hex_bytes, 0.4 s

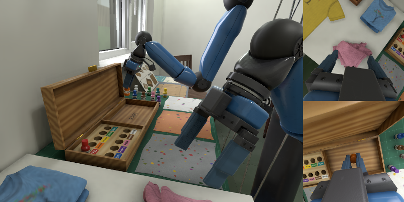R -107 234 905, -33 94 10, 27 -1 96, 19. L 86 196 280, -50 85 -16, -30 0 95, 94. Base. Camera 391, 1 33 95, 100 -4 0

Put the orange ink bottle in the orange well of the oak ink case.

7F734A7FC83C804755DA5800800800800800800000800800800
